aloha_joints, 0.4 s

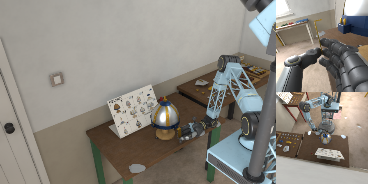R joints 35 71 9 113 64 75 -74, 541 48 76, 10 99 -11, 96 -13 -26, 0, tips 0 -12 175, 30 3 176, 0 9 179, -30 2 176. Torso joints 539. Base. Camera -408 1005 1200, 73 -48 -49, -57 -82 -6
[0.617, 1.235, 0.162, 1.965, 1.109, 1.300, -1.291, 0.00, 0.000, -0.012, 0.175, 0.030, 0.003, 0.176, 0.000, 0.009, 0.179, -0.030, 0.002, 0.176, 0.539, 0.000, 0.000, 0.000]

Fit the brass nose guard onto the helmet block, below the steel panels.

[0.643, 1.317, 0.203, 1.852, 1.096, 1.390, -1.275, 0.00, 0.000, -0.007, 0.173, 0.030, 0.002, 0.176, 0.000, 0.001, 0.175, -0.030, 0.003, 0.176, 0.539, 0.000, 0.000, 0.000]
